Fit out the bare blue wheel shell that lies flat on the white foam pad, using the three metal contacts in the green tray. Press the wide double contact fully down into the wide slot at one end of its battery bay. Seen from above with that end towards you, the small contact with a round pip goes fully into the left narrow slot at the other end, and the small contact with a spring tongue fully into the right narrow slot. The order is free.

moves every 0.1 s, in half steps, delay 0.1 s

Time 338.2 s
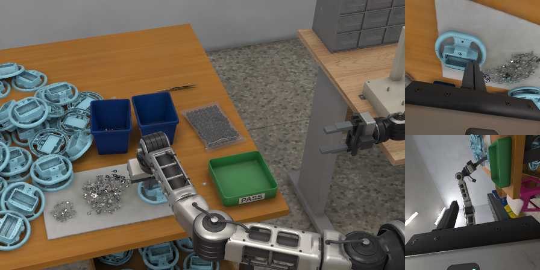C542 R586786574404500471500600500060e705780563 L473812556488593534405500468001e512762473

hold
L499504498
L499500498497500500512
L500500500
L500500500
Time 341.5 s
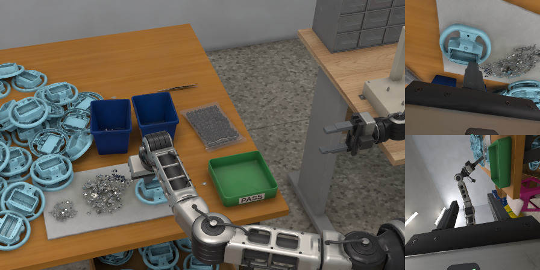C542 R586786574404500471500600500060e705780563 L471809558484588545405499468000e511762468

L494508500
L500508503
L500508500
L500508500
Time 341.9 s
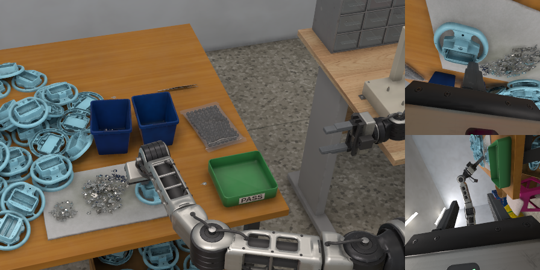C542 R586787574404500471500600500060e705780563 L470811558484587547405500469000e511763467

L500506500
L500506500
L500508500
L500508500
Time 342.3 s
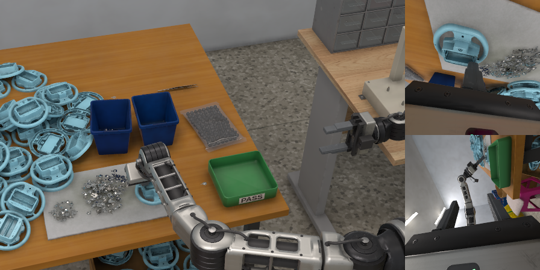C542 R586786574404500471500600500060e705780563 L470811558484586548405500469000e511763467

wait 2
L500512500
L500518497
L500522497
L500526497
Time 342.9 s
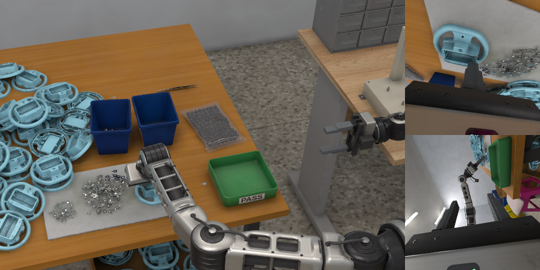C542 R586786574404500471500600500060e705780563 L470811558484586549405500469000e511763466

hold
hold
hold
L500526497
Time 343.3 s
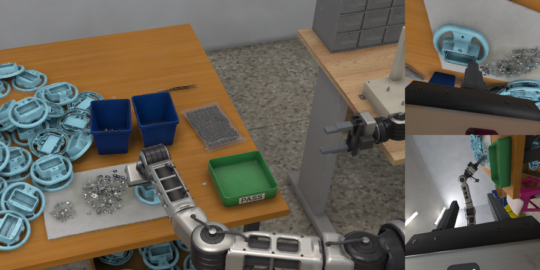C542 R586786574404500471500600500060e705780563 L470811558483585549405499469000e511764466

hold
L500528497
L502534496
L502538496
L502544496
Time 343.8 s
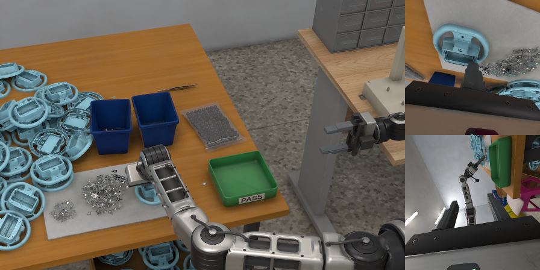C542 R586786574404500471500600500060e705780563 L470811558483585550405499469000e511764466

L502548496
hold
hold
L502542496
L502534496
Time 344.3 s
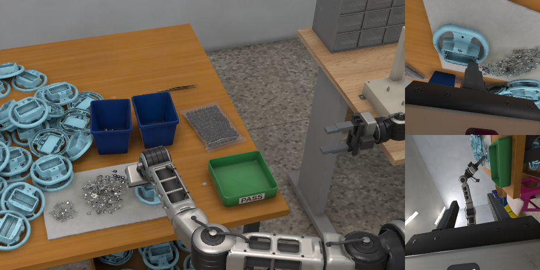C542 R586786574404500471500600500060e705780563 L470811558483584551405499468000e511764465

L500526497
L502520499
hold
L504520499
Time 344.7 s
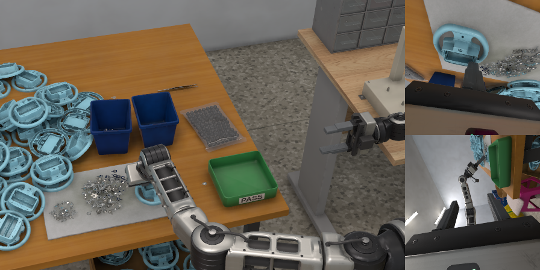C542 R586786574404500471500600500060e705780563 L470811558483586549405499469000e511764466

L506520500
hold
hold
hold
hold
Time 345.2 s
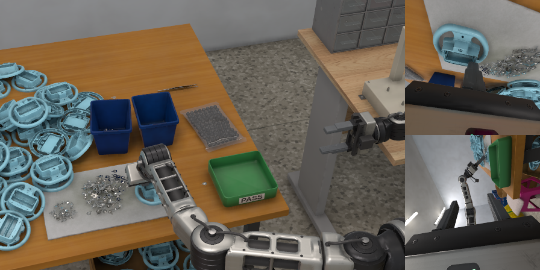C542 R586786574404500471500600500060e705780563 L470811558483586549405499468000e511764466

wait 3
L508520501
L511522501
L508522501
L508524501
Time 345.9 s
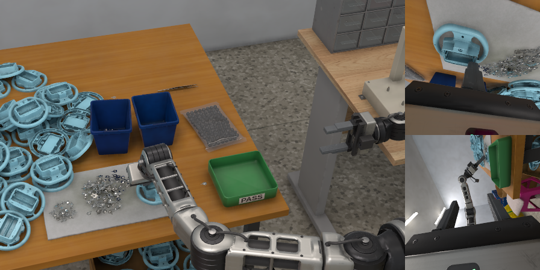C542 R586786574404500471500600500060e705780563 L471811558483586549405499468000e511764466

hold
hold
hold
L499524496
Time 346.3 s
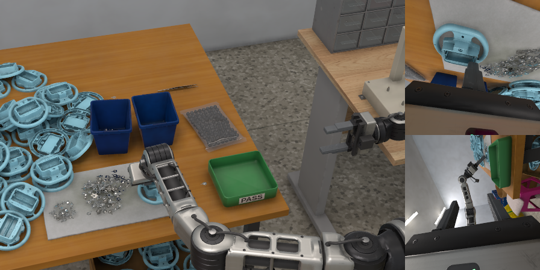C542 R586786574404500471500600500060e705780563 L472811558483585549405499469000e511764466

L495524494
L489524494
L485524492
L484524490
